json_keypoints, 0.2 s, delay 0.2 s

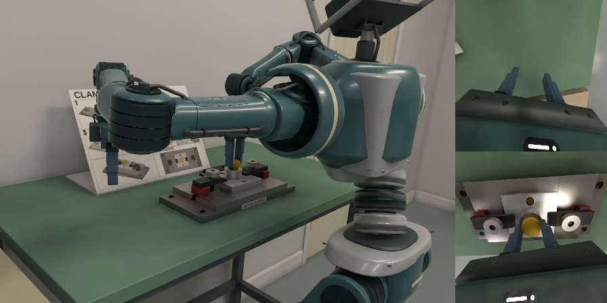R 342 51 106, 0 0 -100, 17 -99 0, 36. L 360 420 131, 0 0 -100, -88 48 0, 50. Base. Camera -401 874 431, 66 -71 -26, -72 -69 7
{"right": {"points": [341.8, 51.1, 225.8, 337.3, 78.8, 105.8, 346.7, 23.5, 105.8]}, "left": {"points": [359.9, 419.8, 251.1, 328.8, 436.6, 131.1, 390.6, 403.1, 131.0]}, "base": [0.0, 0.0, 0.000]}

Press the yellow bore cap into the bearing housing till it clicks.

{"right": {"points": [341.7, 51.1, 214.3, 338.2, 73.7, 94.3, 345.9, 28.6, 94.3]}}
